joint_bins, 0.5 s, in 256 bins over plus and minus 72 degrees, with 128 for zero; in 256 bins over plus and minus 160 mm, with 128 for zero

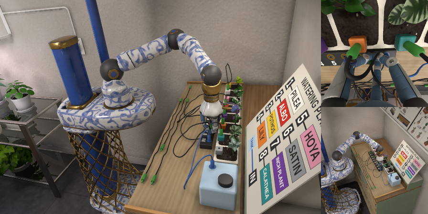R joints -35 72 -78 99 73 75 63, 533 -102 65, 0 -2 -100, -54 -84 2, 2, tips 0 -13 147, 4 -3 145, 3 8 146. Torso joints 583. Base. Camera 622 -910 661, -31 81 -50, 95 29 -11

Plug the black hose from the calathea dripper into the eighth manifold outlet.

129 127 127 127 127 129 128 1 128 128 128 128 128 128 128 128 128 128 128 128 128
